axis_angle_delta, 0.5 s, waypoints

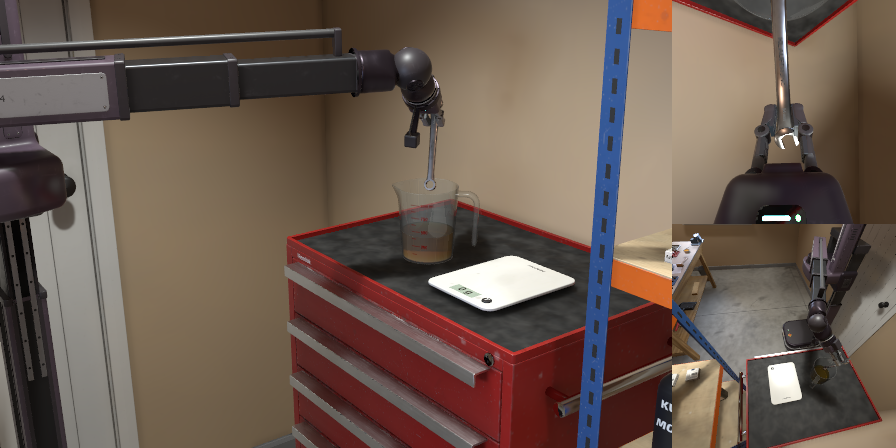R 246 895 270, -45 64 -62, -81 -59 -1, 16. Camera 1535 -167 614, -80 51 -31, 55 84 -3

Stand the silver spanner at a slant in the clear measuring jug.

position: -0.1 0.0 -7.6; rotation: 0.63 0.77 0.01 0.8; gripper: 0.0
